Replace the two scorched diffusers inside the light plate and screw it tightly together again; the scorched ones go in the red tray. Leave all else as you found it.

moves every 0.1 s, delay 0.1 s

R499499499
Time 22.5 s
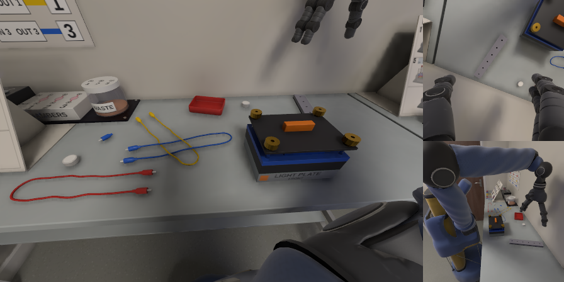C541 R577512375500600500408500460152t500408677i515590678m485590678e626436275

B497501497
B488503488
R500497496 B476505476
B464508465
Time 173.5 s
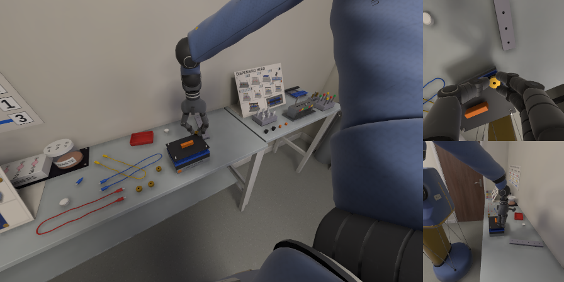C542 R481616403500600500600500509012t500481676i515514678m485516678e570473370

R499497495499451500500i500487495m500487495e492490494
R500498495499451500500e492490494
R500498496500452500500e491490493
R500498496500453500500e494493495
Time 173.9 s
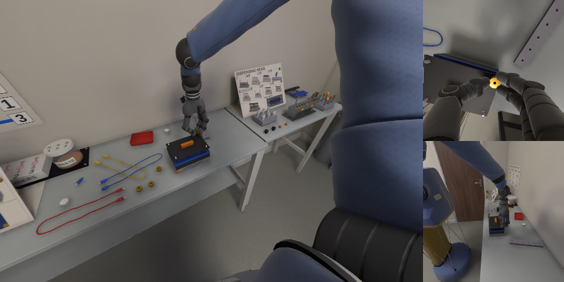C542 R481616402500600500566500575012t500482676i515514678m485517678e566467366

R500498496499459500500t500508497i500491497m500491497e499500500
R500498497499478500500t500502499i500498499m500498499e505506505
R500497497500495500500t500499500i500501500m500501500e508510507
R500496497500502500500t500497500i500502500m500502500e509511507
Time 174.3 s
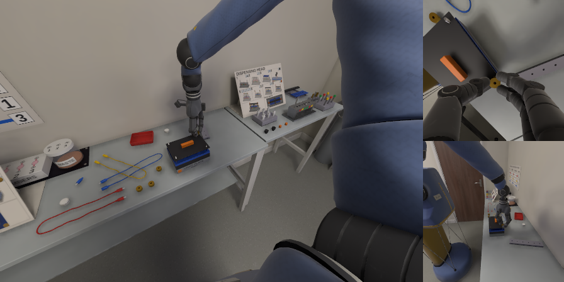C541 R482616402500600500516500599013t500481676i515515678m485518678e566465365

R499496497500509500500t500496500i500503500m500503500e512516511
R499497498500527500500i500502499e514521514
R499499499500543500500t500499500i500502499m500502499
R499500500500548500500
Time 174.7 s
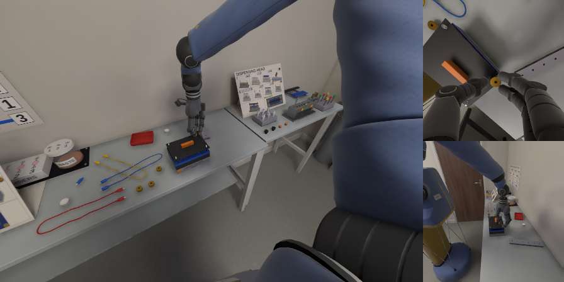C541 R481615402499600500535500594020t500477676i515518678m485522678e571471369

R498499499500549500500e505515509
R499498499500549500500
R499499499500549500500
R499499500500548500500e504513507
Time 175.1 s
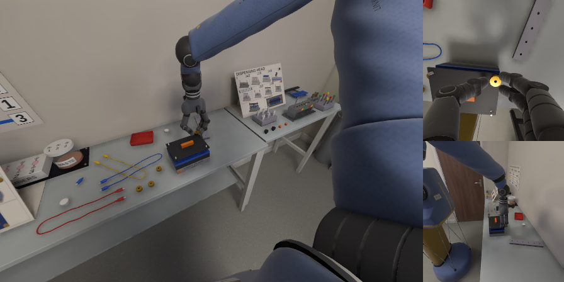C541 R481615402499600500589501545021t500478676i515520678m485523677e575477372

R499499500500547500500i500499500
R499499499500547499500
R500499500500547499500e504513507
R500499500501546500500
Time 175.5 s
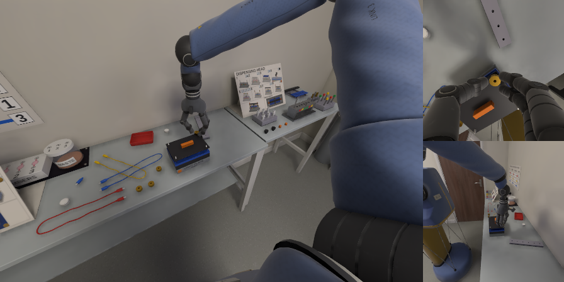C541 R481615403500600500596500473021t500478676i515520678m485523677e577483375

R500498499501546500500e506512505
R501499499500547500500
R500499499500547500500e504512506
R500499499500546500500t500499500i500503500
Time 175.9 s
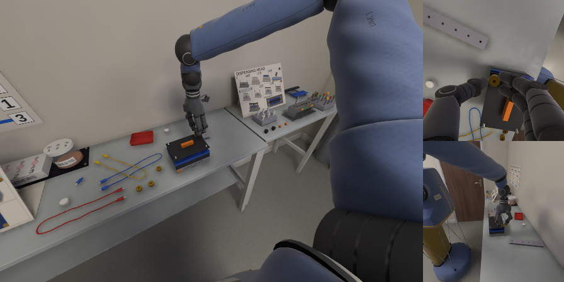C541 R481614403500600500554500416021t500478676i515519678m485523677e580487377

R500498499500546500500e504511505
R501499498500547500500t500498501m500500501
R501499498500547500500
R501499498500547500500i500501500e503511504
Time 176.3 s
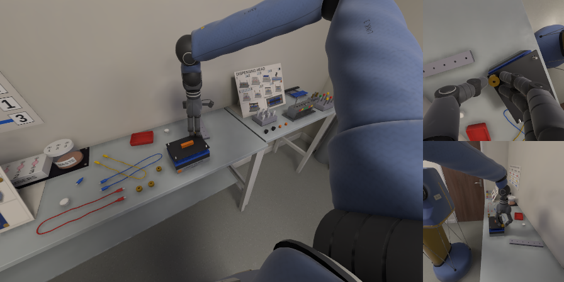C541 R482615403500600500485500401023t500477676i515522678m485523678e582492379

R500499498500546499500
R500498497500546499500
R500499498500547500500e504511504
R500499498501547500500
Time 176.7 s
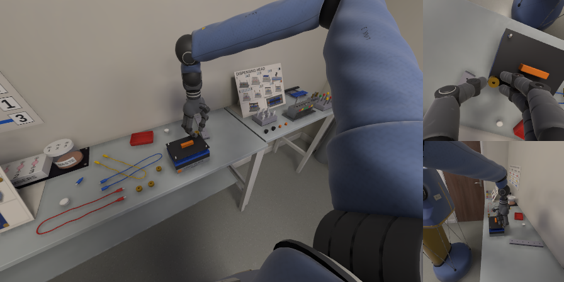C541 R482615403500600500424500435025t500475677i515523678m485523678e583496381

R499499497501546500500e503511504
R499498497500546500500
R500498498500547500500e503509503
R499499498500547500500
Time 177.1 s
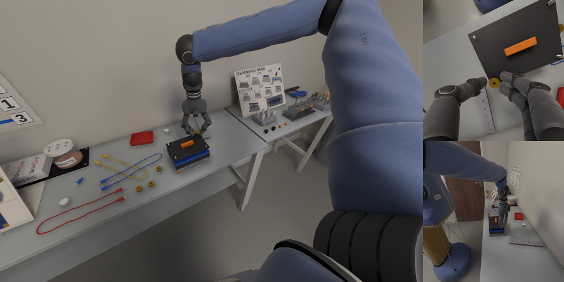C541 R482615402500600500400500502025t500475677i515523678m485523678e585500382

R499499497500546500500e502509503
R499499497500546500500
R498498498500547500500e502509503
R498499499501547500500
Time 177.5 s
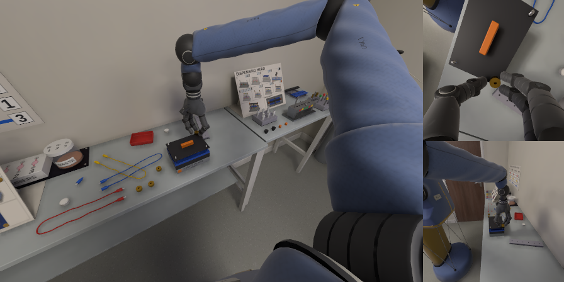C541 R482615402500600500427500568025t500475677i515523678m485523678e585503383

R499499498501539500500
R500499498500521500500
hold
hold
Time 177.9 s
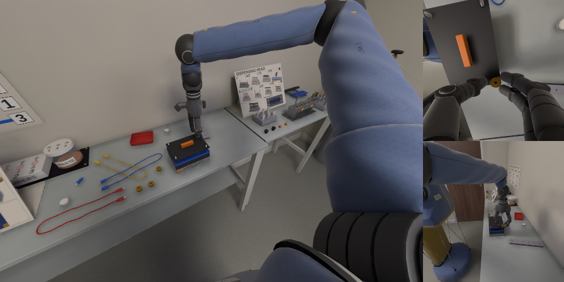C541 R482615402500600500473500596025t500475677i515523678m485523678e586507384

R499500499500498500500t500503500i500498500m500497500e498496499
R499502499t500505500i500495500m500494500e498491497
R499501499500498500500t500505500e498491497
R500499498500497500500t500505500i500495500m500499499e499493498
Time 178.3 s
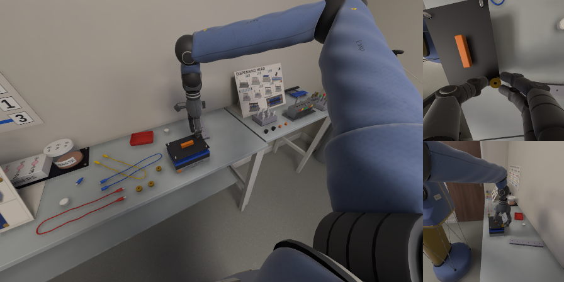C541 R482615402500600500472500596021t500478677i515521678m485521679e585504383

R500498498500497500500t500505500i500495500m500500499e500496499
R500498498500495500500t500505500i500500501e501499499
R500499499500479500500t500503499i500498499m500494499e500498499
R500499499500462500500t500506497i500495498m500491498
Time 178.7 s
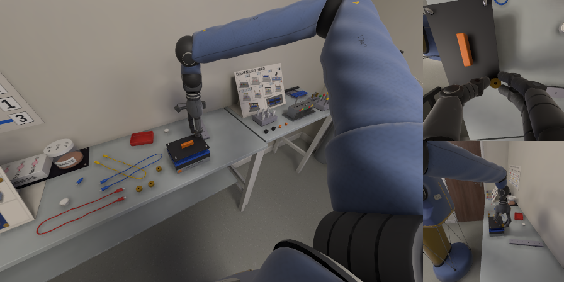C541 R482615402500600499466501594015t500482677i515518679m485521678e584501382

R500499499500455500500t500507496i500493497m500490497e499495498
R500499500500453500500t500509496
R500498500500453500500t500510496i500494498m500490497e498494498
R500498500500453500500m500491497
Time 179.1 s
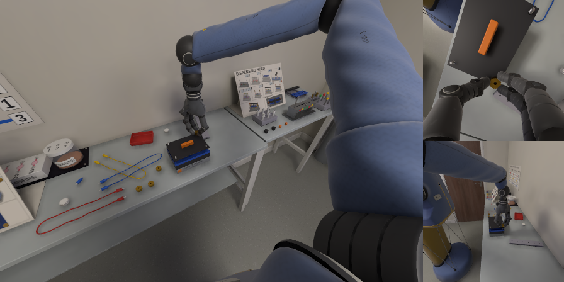C541 R482615402500600500416500555013t500482676i515516678m485519678e584498381

R499498500500454500500e498492497
R499498500500456500500
R499498499500457500500e500500500
R499498499500456500500
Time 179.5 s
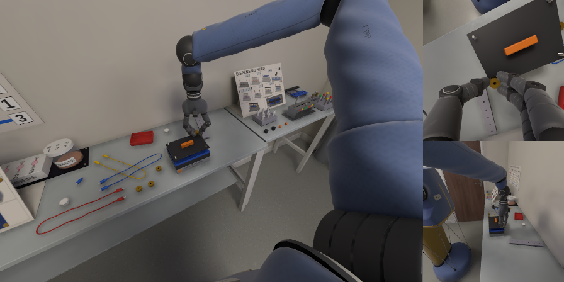C541 R482615403500600500401500487013t500482677i515515677m485518678e583494380

R498498500500454500500
R498498499500453500500e496493498
R497498499500454500500
R497498499500454500500e495492497
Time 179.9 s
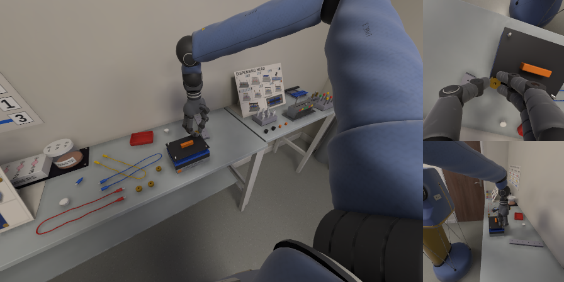C541 R482616403500600500433500426012t500482677i515515677m485518678e582492379

R497498498500453500500
R497498498500453500500e495492497
R497498498500453500500
R497498497500454500500e495491496
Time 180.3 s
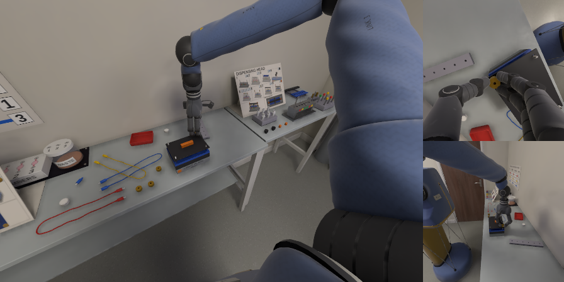C541 R482616403500600500498500400013t500481677i515515677m485518678e579488377

R497498497500453500500
R497498497500452500500e495491496
R497498496500451500500
R498498496500451500500e494490496
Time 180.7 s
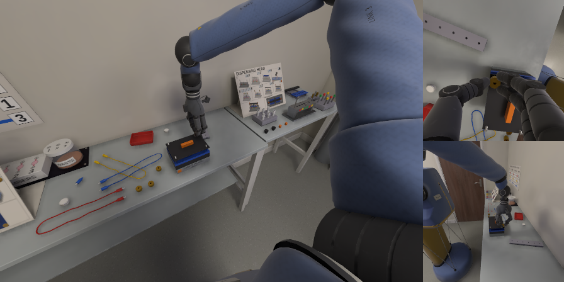C541 R481615403500600500565500424013t500481677i515515677m485518678e576483375

R498498496499451500500e494489495
R498498496499452500500e494490495
R499498496500452500500e495491495
R499498495500451500500e494490495
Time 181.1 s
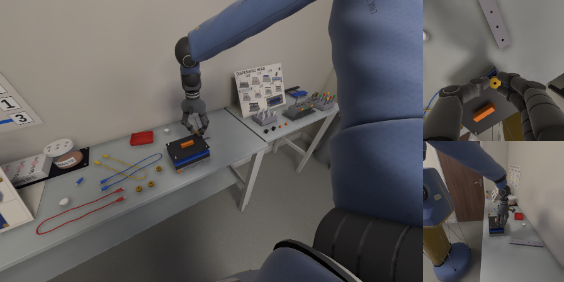C541 R481615403500600500599500489012t500482677i515516678m485518678e573478372

R500498496500451500500e494490494
R500498496499451500500e494490494
R501498496499452500500e493490494
R501498497500452500500e492490494
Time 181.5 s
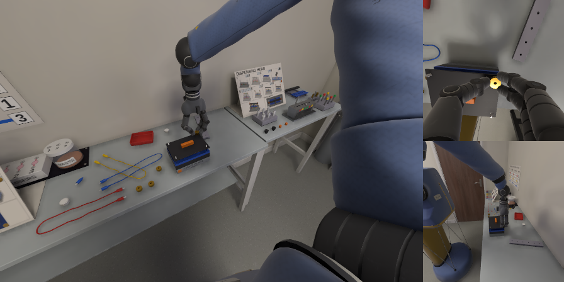C541 R481615402500600500580500560013t500482676i515516678m485519678e570472369

R501498497500451500500
R501498497500458500500t500507497i500496498m500495498
R501498498500478500500t500502500i500499500m500499500
Rt500499500i500501500m500501500e505507505
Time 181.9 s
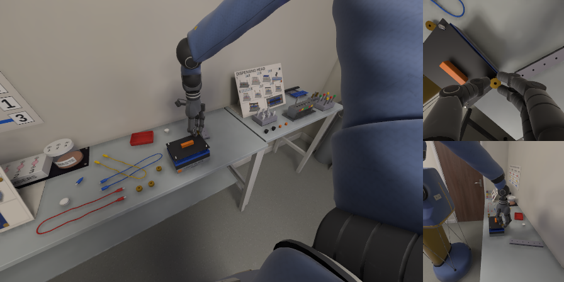C541 R481615402500600500522500598013t500482676i515516678m485519678e567467366

R500496499500501500500t500497500i500502500m500502500e509512508
R500496499500509500500t500496500i500503500m500503500e512517511
R499497498500527500500t500496500i500504500m500504500e513521513
R498498499500542500500t500497500i500504500m500502500
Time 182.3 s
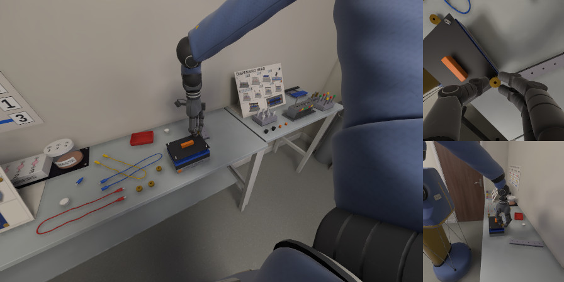C541 R482615402500600500522500598018t500479677i515519678m485521678e571471368

R498499499500548500500
R498499500500549500500e505514508
R499499500500548500500t500499500
R499498500500547500500
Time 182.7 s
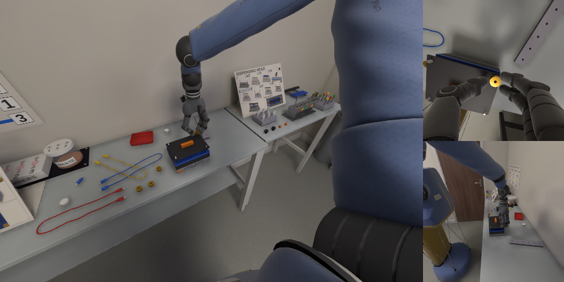C541 R481615402499600500580501561024t500477677i515522678m485523679e575478372

R500499499500547500500e504513507
R500499499500547499500
R499498500501546499500
R499499500501546500500
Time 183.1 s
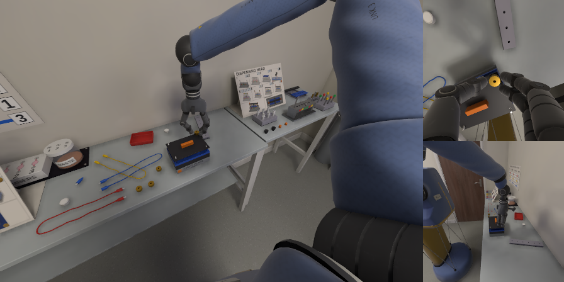C541 R481615403500600500600500492025t500476677i515523678m485523679e577483375

R500499499500547500500e505513506
R501499499500547500500
R500499499500546500500e504511505
R500499499500546500500
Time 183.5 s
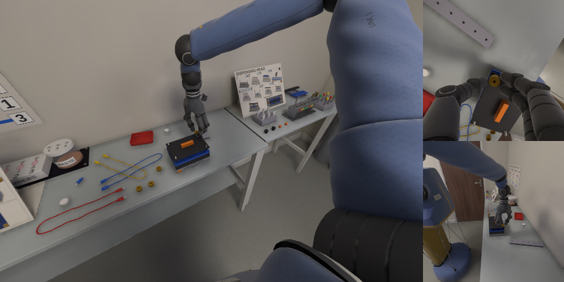C541 R481614403500600500569500428025t500476677i515523678m485523679e580488377

R500498499500547500500
R501499499500547500500e504512505
R501499499500547499500
R500498498501546500500
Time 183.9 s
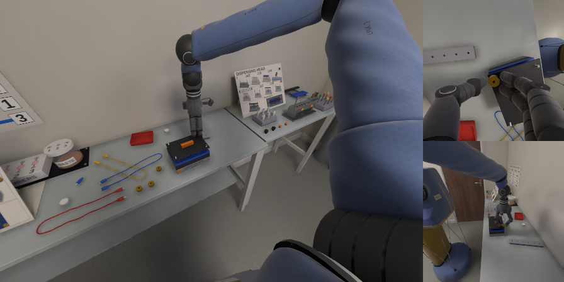C541 R482615403500600500504500400025t500476677i515523678m485523679e582492379

R500499498501546500500e504511504
R501499498500547500500
R500498498500547500500e503510504
R500499498500546500500
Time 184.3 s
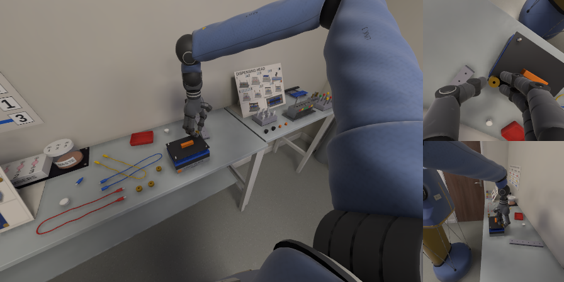C541 R482614403500600500437500422025t500476677i515523678m485523679e584497381

R499499497500546500500e502510504
R500499497500547500500
R500498497500547500500e503510503
R499499497500547500500
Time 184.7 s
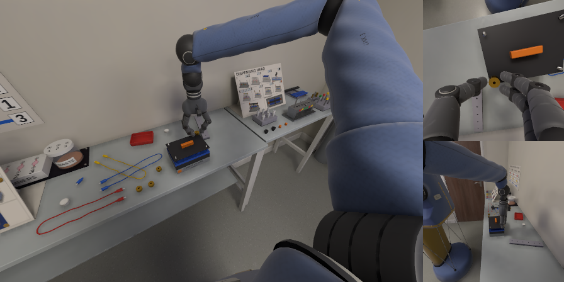C541 R482615403500600500401500483025t500476677i515523678m485523679e585501382

R499499497500546500500e502510503
R499499498500546500500
R499498498500547500500e502509503
R499499498500547500500
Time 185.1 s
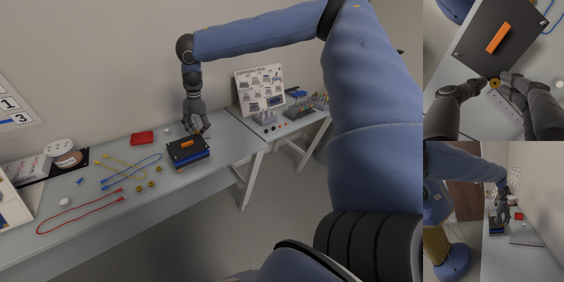C541 R482614402500600500415500552025t500476677i515523678m485523679e586504383

R498499498501546500500e501509503
R498499498500540500500
R498498498500523500500
hold
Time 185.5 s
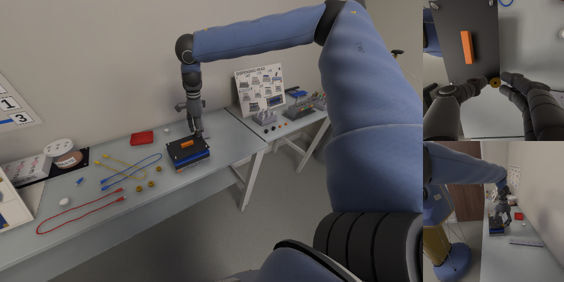C541 R482614402500600500467500594025t500476677i515523678m485523679e586507384

hold
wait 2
R500499499
hold
R500499499
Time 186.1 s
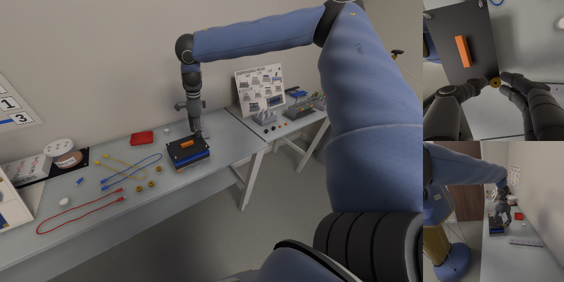C541 R482615402500600500473500596025t500476677i515523678m485523679e586507384

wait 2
R500500499t500502500i500498500m500497500e499496499
R500502499500498500500t500506500i500495500m500494500e498492498
Re498491497
R499499499500498500500t500506500i500495500m500494500
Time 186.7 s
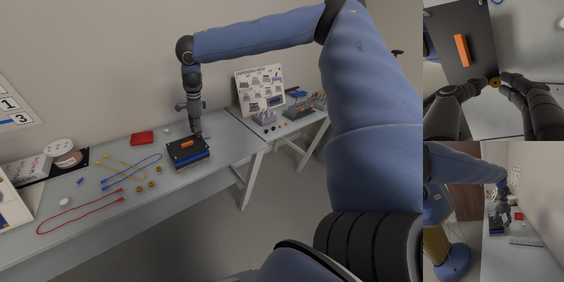C541 R482616402500600500471500596021t500478677i515521678m485521679e585505384

R499498499500497500500t500506500i500500499m500499499e500497499
R500499499500494500500t500504498i500498499m500495498e500498499
R500499499500479500500t500508496i500495498m500493497
R500498499500462500500t500511494i500491497m500490496e500497499
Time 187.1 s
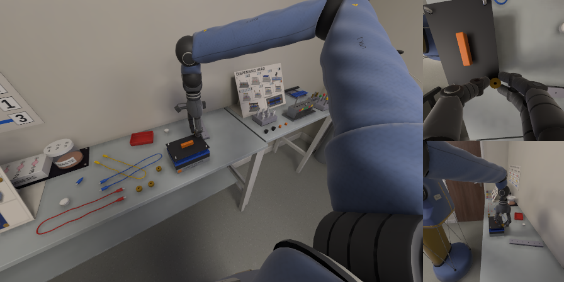C541 R482616402500600499466501594015t500482678i515519678m485519679e585502383

R500498499500455500500t500510496e500493498
R500498500500454500500t500510496i500493498
R500497500500454500500i500494498m500491497e499493497
R500498500500453500500
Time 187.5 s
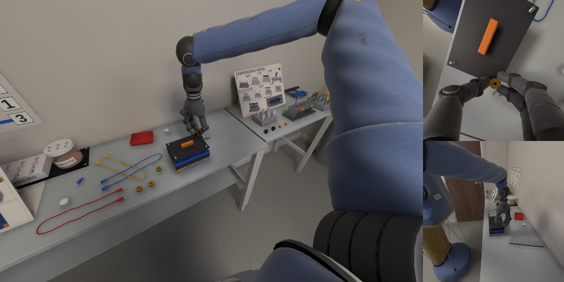C541 R482616402500600499417500555013t500482676i515517677m485518678e584500382

R499498500500453500500e498492497
R499498500500454500500
R499498499500454500500
R499498499500455500500
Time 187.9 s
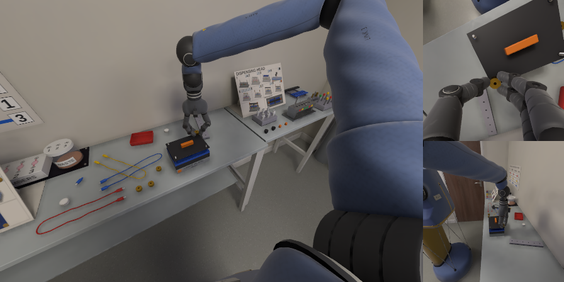C541 R483616403500600499401500487013t500482676i515517677m485518678e583496380

R499498499500456500500
R498497499500456500500
R498498499500455500500
R498498499500454500500e496491497
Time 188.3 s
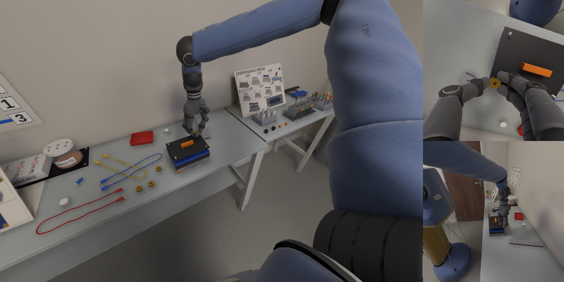C541 R482616403500600500432500427013t500482676i515516677m485518678e582494380

R498497498500454500500
R498497498500454500500
R498498498500453500500e496492497
R498498498500453500500
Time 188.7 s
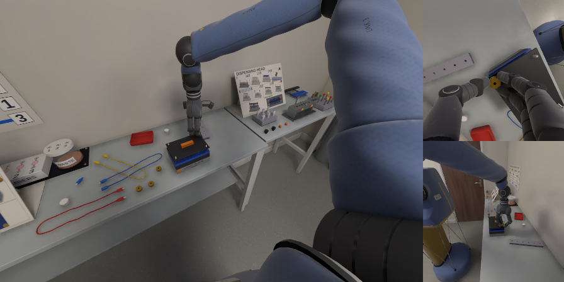C541 R482616403500600500497500400013t500481676i515516677m485517678e580490378

R498497498500453500500e496491496
R498498497500453500500
R499498497500452500500e495490496
R499497497500451500500
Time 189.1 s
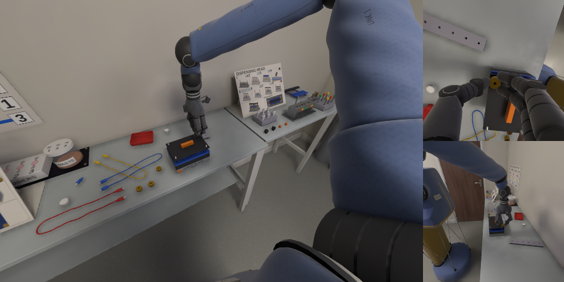C541 R481616403500600500564500423013t500482676i515516677m485517678e577485376

R499498497500451500500e495490495
R499498497500452500500
R500497497500452500500
R500498497500451500500e494490495
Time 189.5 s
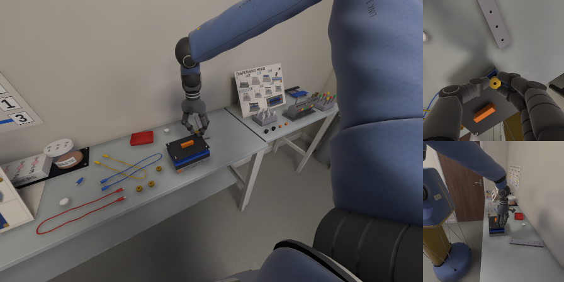C541 R481616403500600500599500488013t500482676i515516677m485518678e575479373

R500498497500451500500
R500497497500451500500e492489494
R501497497499452500500
R501497498500452500500
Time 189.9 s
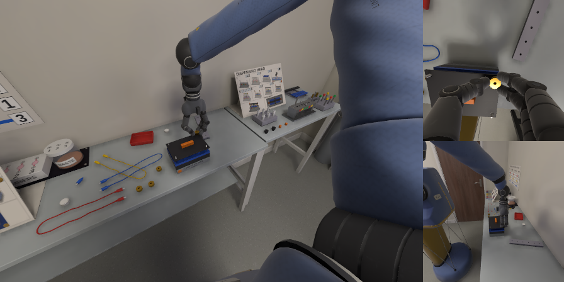C541 R481616402500600500586500551013t500482676i515516677m485518678e572474370

R501498498500452500500e491489493
R501497498500458500500t500508497i500497499m500495498
R500497499500477500500t500502500i500499500m500499500e499500500
R500497499500495500500t500499500i500501500m500501500e505509506
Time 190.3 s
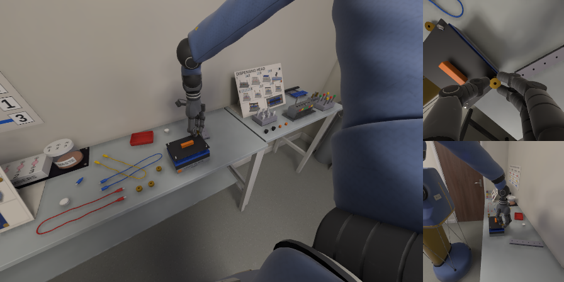C541 R482616402500600500523500597013t500482676i515516677m485518678e568469367

R500496499500502500500t500497500i500502500m500502500e507511507
R500496499500508500500t500497500i500504500m500503500e511517510
R499497498500525500500t500497500i500504500m500504500e520534519
R499499499500541499500t500498500
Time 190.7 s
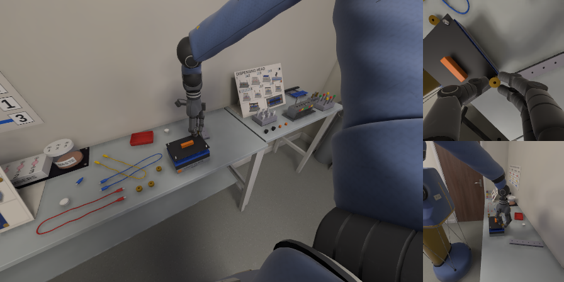C541 R482615402499600500523501597018t500479677i515519678m485520678e572473370

R499500500500546499500
R497499499501547500500t500499500
R498498499501547500500i500501500
R499498499500547500500
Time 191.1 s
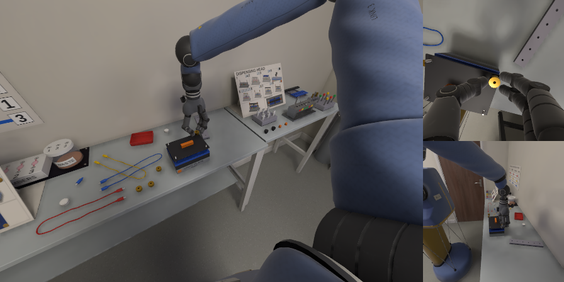C541 R481615402500600500579500562023t500477677i515522678m485523678e578483375

R500499500500547500500e504513506
R500499500500546500500
R499499499500546500500
R499499499500546500500e502511505
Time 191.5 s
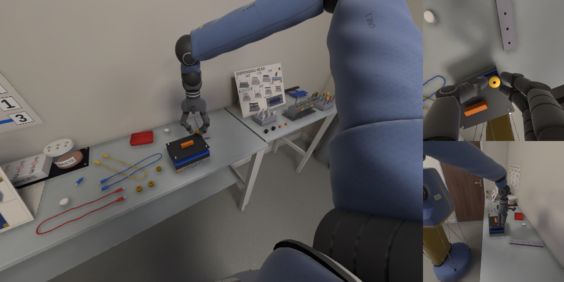C541 R481615403500600500600500494024t500476677i515523678m485523678e580488377

R500499500500547499500
R500499499500547500500
R501499499501547500500e505510504
R501498499501546500500
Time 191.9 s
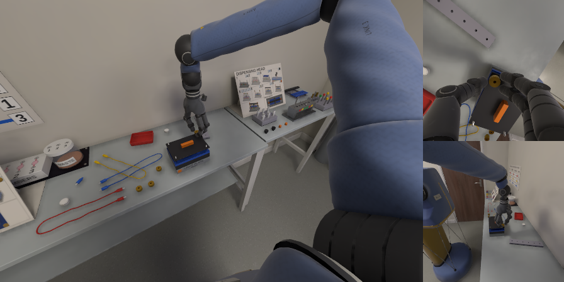C541 R481615403500600500571500430024t500476677i515523678m485523678e582493380

R500498499500546500500
R501499499500547500500e503513505
R500499499500547500500
R500499498500546500500e502510504
